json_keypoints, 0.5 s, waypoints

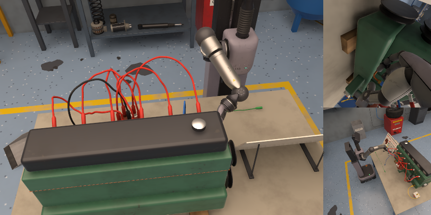R 548 -305 157, -21 -87 -44, 98 -16 -15, 16, tips 14 20 91, 14 59 91, 6 37 62, -8 34 55. Base. Camera 1333 -521 1102, -69 4 -72, 10 99 -4
{"arm": {"points": [572.7, -199.9, 210.2, 530.5, -302.0, 160.0, 565.7, -307.6, 154.7], "thumb": [13.9, 19.5, 90.7], "index": [14.3, 59.4, 91.5], "middle": [5.5, 37.0, 62.2], "ring": [-8.1, 34.3, 55.2]}, "base": [0.0, 0.0, 0.000]}

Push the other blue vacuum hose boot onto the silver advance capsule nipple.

{"arm": {"points": [517.9, -161.4, 174.6, 483.8, -251.8, 101.2, 520.4, -253.5, 95.6], "thumb": [13.8, 19.7, 90.7], "index": [14.4, 59.7, 91.9], "middle": [5.6, 37.0, 62.3], "ring": [-8.2, 34.2, 55.3]}, "base": [0.0, -0.1, 0.000]}
